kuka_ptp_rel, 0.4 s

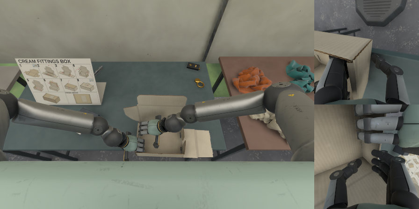R joints 62 29 -113 108 -19 -27 52, 374 63 887, 15 57 -81, -6 82 57, 23, tips 0 -21 145, 23 20 146, 0 20 146, -23 20 146. L joints 62 42 -124 114 -25 -29 48, 299 107 824, 4 -33 -94, 5 94 -33, 22, tips 0 20 145, 23 -19 146, 0 -19 146, -23 -18 146. Torso joints 903. Base. Head 0 60. Camera 121 1 1613, 50 0 -87, 0 -100 0

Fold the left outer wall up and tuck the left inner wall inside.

R: PTP_REL {A1 0.91, A2 -2.88, A3 0.56, A4 -0.63, A5 -1.67, A6 -0.77, A7 2.94}
R: GRIP(23.7)
L: PTP_REL {A1 0.02, A2 -0.02, A3 0.01, A4 0.05, A5 -0.05, A6 -0.06, A7 0.06}
L: GRIP(24.2)
